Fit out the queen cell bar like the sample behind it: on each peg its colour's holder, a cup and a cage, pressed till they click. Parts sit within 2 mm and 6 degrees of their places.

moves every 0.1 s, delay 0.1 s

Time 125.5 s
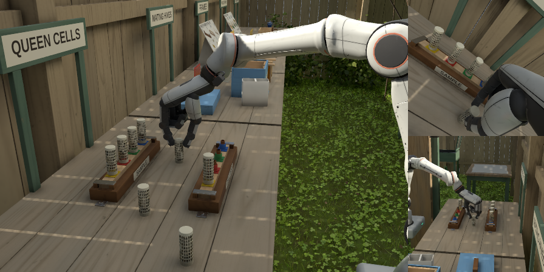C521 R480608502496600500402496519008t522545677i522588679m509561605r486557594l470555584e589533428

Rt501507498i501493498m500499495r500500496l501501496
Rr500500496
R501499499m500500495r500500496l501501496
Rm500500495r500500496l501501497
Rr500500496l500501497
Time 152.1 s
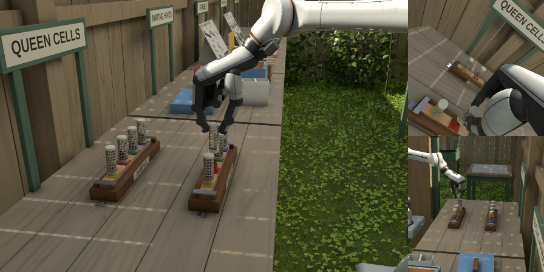C521 R504585465496600500402496519009t522545677i522587678m509564591r486560582l469559574e620526399

hold
hold
hold
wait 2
R500500499
hold
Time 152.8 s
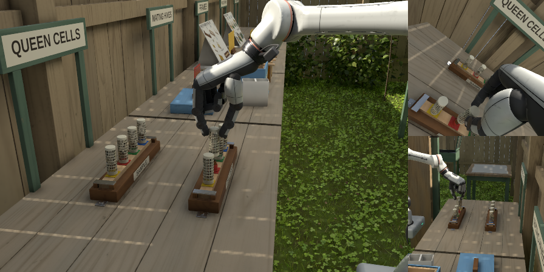C521 R504587466496600501402496519009t522545677i522587678m509564591r486560582l469559574e620526399

hold
hold
R500506501
R500511501500500499500
R500514501
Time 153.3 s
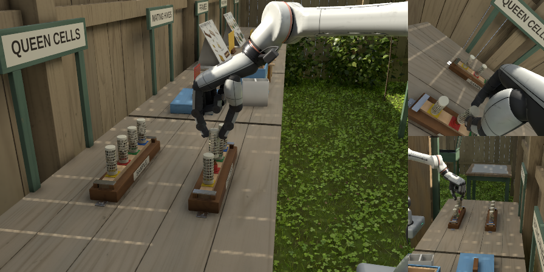C521 R504588466496600501402496519009t522545677i522587678m509564591r486560582l469559574e620526399

R501512500
R501510499
R501508499
R501507499
R501506499
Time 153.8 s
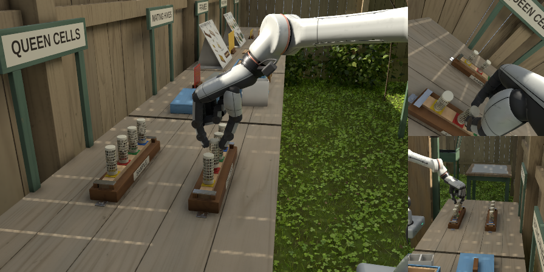C521 R504595466497600501402497519009t522545677i522587678m509564591r486560582l469559574e620526399

R501506499
R501505500
hold
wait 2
Rt501503499i500497499
R500500499t500499500i500499500
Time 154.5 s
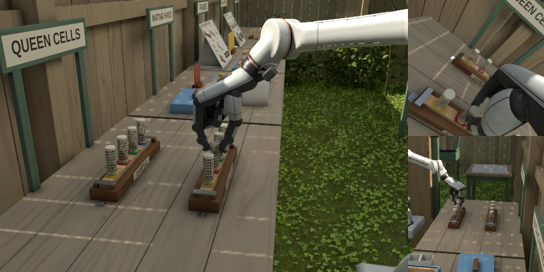C521 R504596466497600501402497519009t522545677i522587678m509564591r486560582l469559574e620526399

Ri500501500
Rt500498500i500502500
Rt500498500i500502500
R501499500t500497500i499503500
R501492500t500492500i499508500m500500503r500498503l500499502
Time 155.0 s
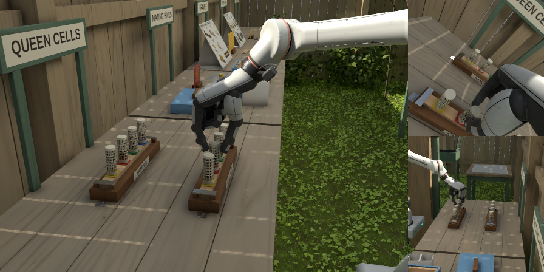C521 R504597465497600501402497519013t521542677i522589678m509564591r486560582l469559574e620526399

R500484501500500501500t500491500i499510500m500496506r500496505
R499481501m500497507r500498509l501497505
R496483501m500500504l500499504
R487488502m500500503r500501505
R480495504m500499505r500500503l500500502
